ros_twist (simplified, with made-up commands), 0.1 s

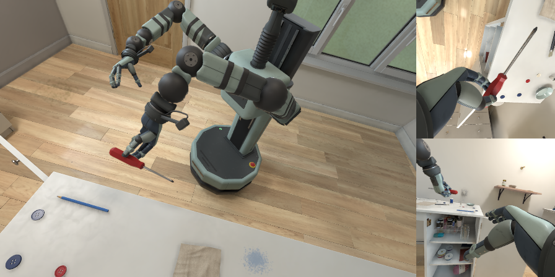R 550 -181 852, 11 79 -60, 88 20 43, 81, tips 13 -10 103, 18 89 104, 3 90 105, -11 90 102. L 674 161 911, 94 24 -23, 19 17 97, 17, tips 12 -24 104, 19 -53 105, 8 -54 105, -8 -36 47. Camera 716 444 1333, -46 -43 -78, -80 57 17

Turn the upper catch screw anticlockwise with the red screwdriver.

right_twist: {linear: {x: 0.000, y: 0.000, z: 0.000}, angular: {x: 0.00, y: 0.00, z: 0.00}}
right_gripper: {position: 0.081}
right_thumb: {thumb_x: 0.000, thumb_y: 0.000, thumb_z: 0.000}
right_index: {index_x: 0.000, index_y: 0.000, index_z: 0.000}
right_middle: {middle_x: 0.000, middle_y: 0.000, middle_z: 0.000}
right_ring: {ring_x: 0.000, ring_y: 0.000, ring_z: 0.000}
left_twist: {linear: {x: -0.014, y: -0.009, z: 0.005}, angular: {x: 0.00, y: -0.05, z: 0.20}}
left_gripper: {position: 0.002}
left_thumb: {thumb_x: 0.000, thumb_y: 0.000, thumb_z: 0.000}
left_index: {index_x: 0.000, index_y: 0.000, index_z: 0.000}
left_middle: {middle_x: 0.002, middle_y: 0.007, middle_z: -0.010}
left_ring: {ring_x: 0.000, ring_y: 0.000, ring_z: 0.000}
